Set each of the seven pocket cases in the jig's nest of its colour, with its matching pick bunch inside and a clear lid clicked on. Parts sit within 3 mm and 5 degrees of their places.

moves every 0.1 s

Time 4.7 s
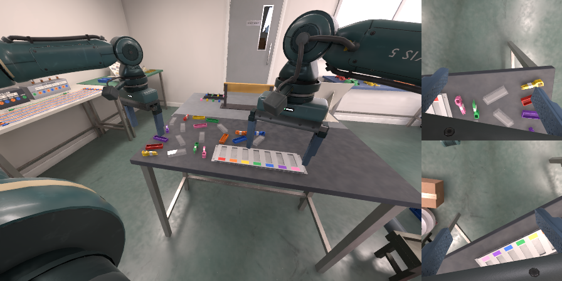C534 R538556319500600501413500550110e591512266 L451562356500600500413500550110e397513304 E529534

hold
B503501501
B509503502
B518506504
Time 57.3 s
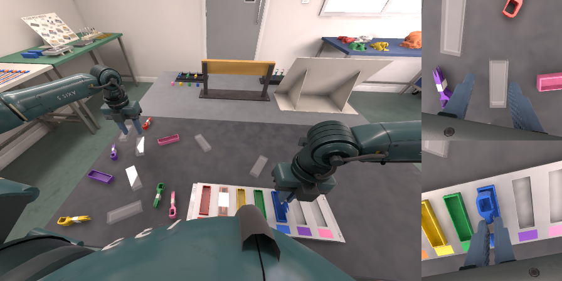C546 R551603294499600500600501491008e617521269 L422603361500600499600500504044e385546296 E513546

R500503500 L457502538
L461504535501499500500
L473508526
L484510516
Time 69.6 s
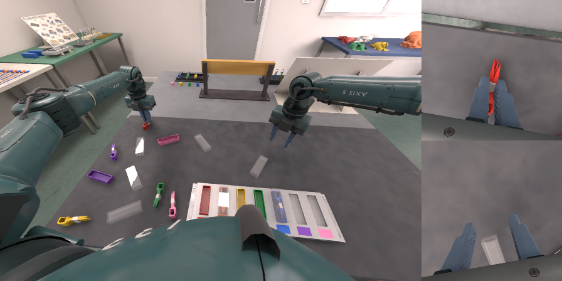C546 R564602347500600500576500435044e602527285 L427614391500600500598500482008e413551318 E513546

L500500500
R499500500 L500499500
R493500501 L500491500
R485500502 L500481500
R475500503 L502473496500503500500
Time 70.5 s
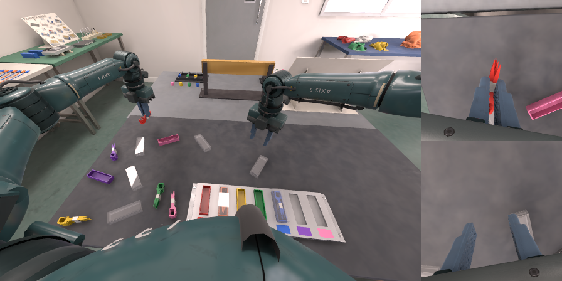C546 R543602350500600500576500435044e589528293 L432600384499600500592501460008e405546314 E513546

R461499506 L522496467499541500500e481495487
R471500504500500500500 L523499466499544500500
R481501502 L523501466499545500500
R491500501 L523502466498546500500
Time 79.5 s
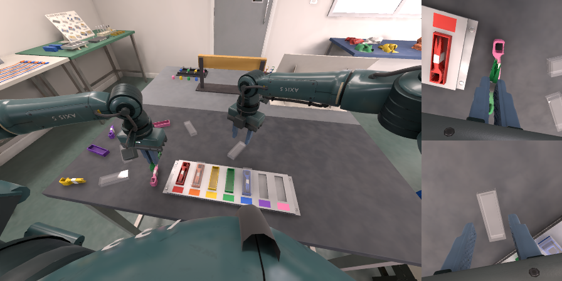C546 R530603352500600500576500435044e578530297 L458600322499600500401499513008e387544299 E513546

L562499487500502500500
L562501487
L562501486
L562500486500501499500
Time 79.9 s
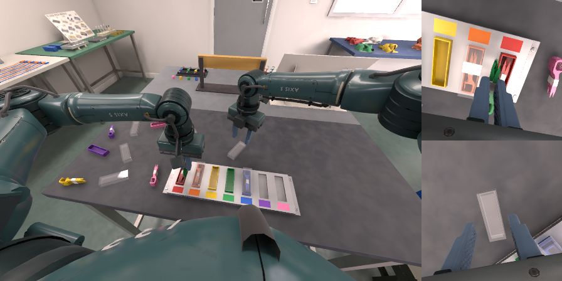C546 R529602352500600500576500435044e578530297 L485599316499600500401499515008e411548317 E513546

L561500487
L558502488500501499500e559500517
L552504489500501499500e555501510
L538507492
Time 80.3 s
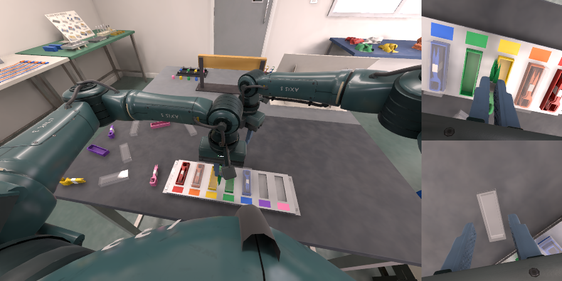C546 R529602352500600500576500435044e578530297 L510600311499600499401499516008e437549325 E513546

L523510495
L510509498
L503506500
L500503500
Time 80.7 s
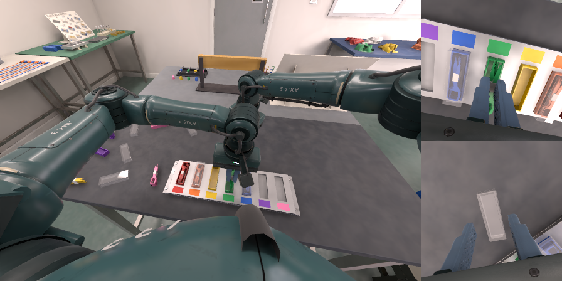C546 R529603352500600500576500435044e578530297 L516604309499600500401500516008e444551325 E513546

hold
hold
hold
hold
L500503504
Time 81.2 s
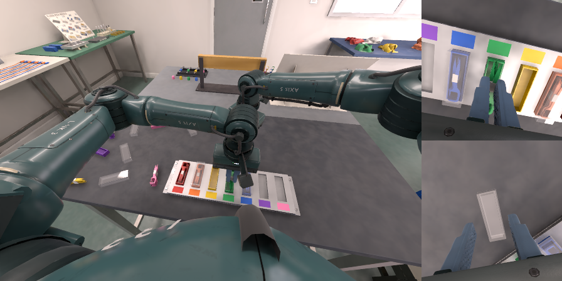C546 R529603352500600500576500435044e578530297 L516604309500600500401500516008e444552325 E513546

L500506507499501500500
L500508509
L501509508
L501511505
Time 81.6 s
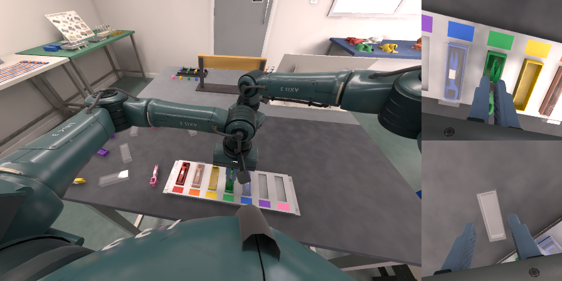C546 R529603352500600500576500435044e578530297 L517608313499600498401500517008e443553325 E513546

L500511502
L500509500
L500508500
L500505500
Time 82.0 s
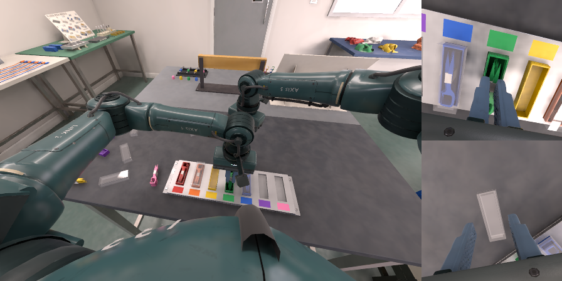C546 R529603352500600500576500435044e578530297 L517612313500600499401500517008e443555325 E513546

L500503499500500500510
hold
hold
hold
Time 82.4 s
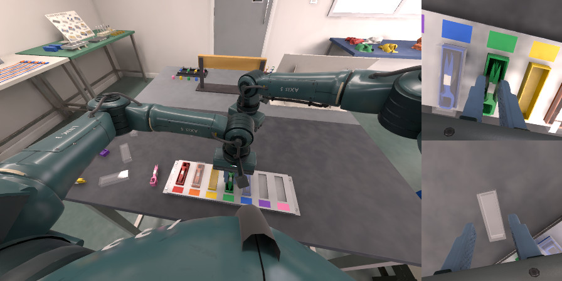C546 R529603352500600500576500435044e578530297 L517612313500600499401500517018e443555325 E513546

L500498500
L500490500
L497482501500500500526
L482479506500499501500
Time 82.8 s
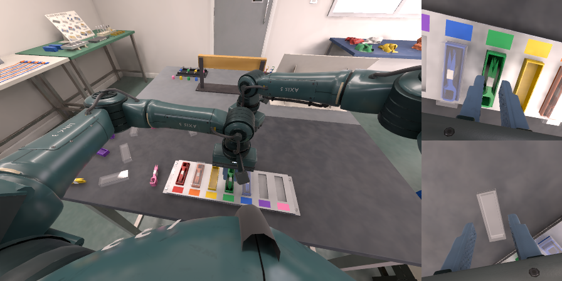C546 R529603352500600500576500435044e578530297 L515607313499600499401500517026e442553325 E513546

L466481510500496500500
L452488513500492500500
L444495516500488500500
L442499517500483500500
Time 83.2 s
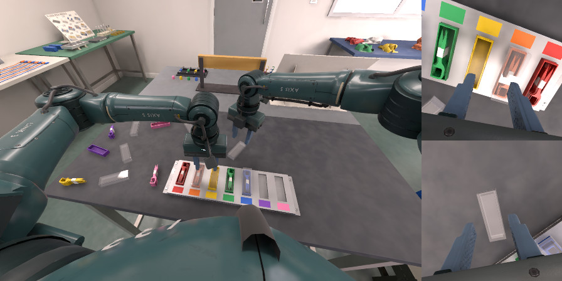C546 R529603352500600500576500435044e578530297 L494603319500600499400500503044e423550322 E513546

L441500516500480501500
L441500516500479501500
L441500516500478501500
L441501516500478501500
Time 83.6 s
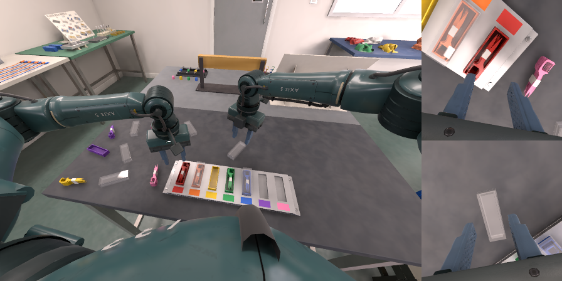C546 R529603352500600500576500435044e578530297 L471603326500600499403499475044e399548310 E513546

L442501516500478500500
L442500517500479500500
L441500517500479501500
L441500516500478501500
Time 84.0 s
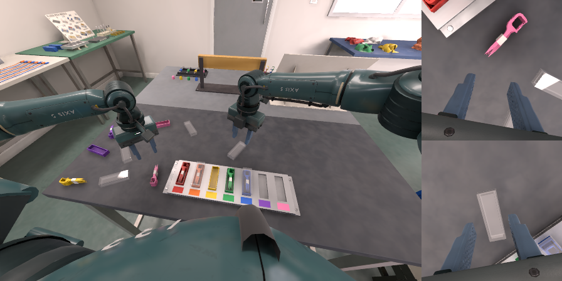C546 R529603352500600500576500435044e578530297 L443603334500600499419499441044e383545293 E513546

L441500516500478501500
L441500517500479501500
L441500517500479501500
L441500516501479500500
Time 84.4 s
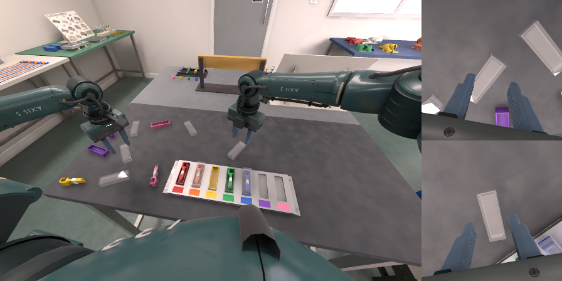C546 R529603352500600500576500435044e578530297 L417603341500600499442499419044e376543281 E513546

L442500516501480500500
L445502515500484501500
L451505514500488501500
L464508510501493501500
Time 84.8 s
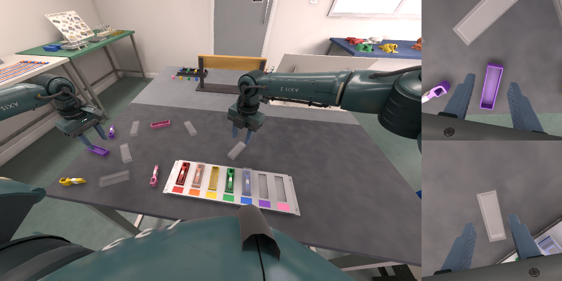C546 R529603352500600500576500435044e578530297 L394604347500600499462499408044e374541276 E513546

L479510506
L491507502
hold
L500500500500500500500
hold
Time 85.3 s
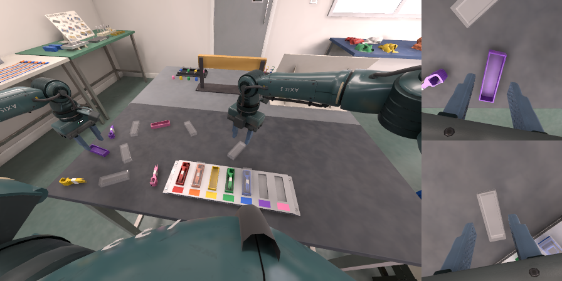C546 R529603352500600500576500435044e578530297 L391606348499600499462499407044e374542276 E513546

hold
R498508498500500500497 L498506501500500500494
R496517496 L496512501500499500500
R495525495500501500500 L495517500
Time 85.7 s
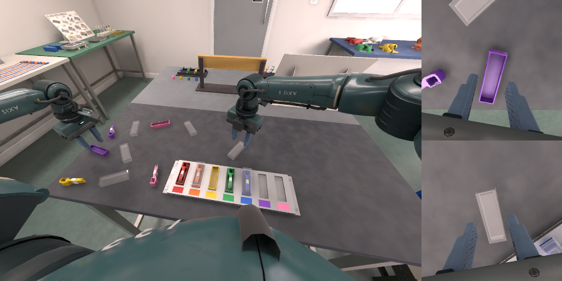C546 R529606351500600500576500435041e578531297 L390609348500600499463499407038e374542277 E513546

R496527496 L496519500
R497522498501500500500 L498516500500500499500
R499514499501500500480 L499510500500500499483
R500507500 L500504500
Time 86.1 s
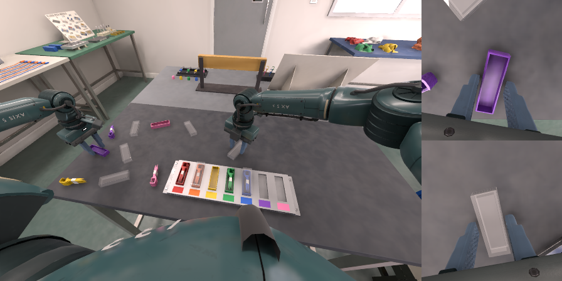C546 R527615350500600501576501435037e577536298 L389615348500600499463499407033e374543277 E513546

hold
hold
R500500500 L500499500
R500494500 L500491500500500500493
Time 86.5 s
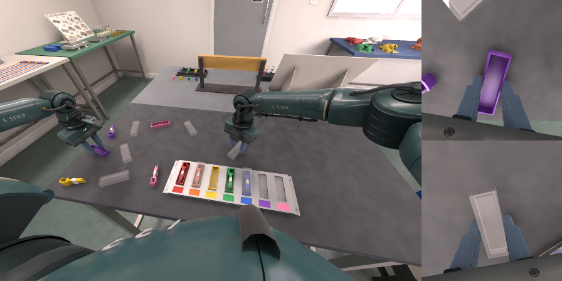C546 R527615350500600501576501435030e577536298 L389615348500600499463499407025e374543277 E513546

R502485500 L502480500500499500504
R508473501500498500500 L513470497500498500500
R516467502500496500500 L527466494500496500500
R531473504499491500500 L543474490500493501500
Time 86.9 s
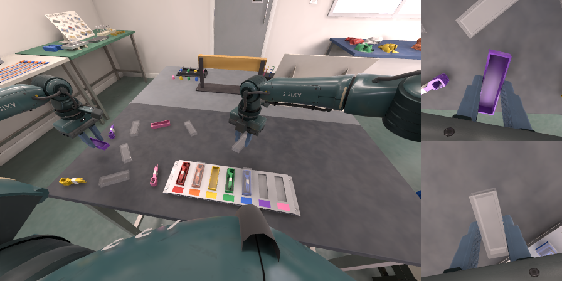C546 R532604350500600501579501438030e580531296 L397602346500600500468500405025e374541276 E513546

R545484505499486500500 L555487487500488500500
R552493507500484500500 L561496487500483500500e505501514
R554498507500483500500 L562500486499480500500e508501520
R554500507500482500500 L562501486500478499500e511504524
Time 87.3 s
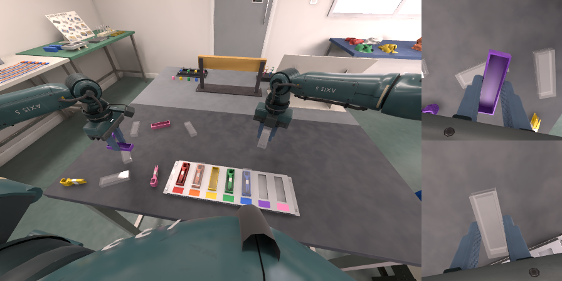C546 R555602353500600500591500460030e593530291 L423601340499600499493499400025e376542281 E513546

R553501507500483500500 L562501485500477499500e514505527
R549500506500484500500 L562500485500476499500
R543500505500486500500 L561500486500476499500
R532500504500491500500 L561500486500476499500
